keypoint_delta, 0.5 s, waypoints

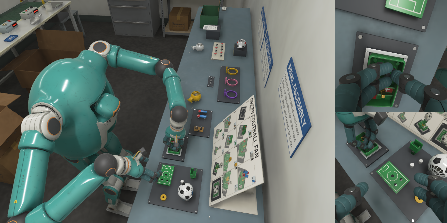R -110 783 455, 51 77 39, 60 1 -80, 68, tips 0 -43 146, 12 42 146, -12 42 146. L -26 887 626, -15 99 3, -99 -15 4, 0, tips 0 8 145, 12 -6 146, -12 -6 146. Base. Camera 936, -4 72 70, 100 6 0

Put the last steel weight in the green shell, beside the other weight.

R500500500497500504503500496t500500500i500501500m500501500 L499505500502500500502500500t500496498i500503499m500503499 B500501500
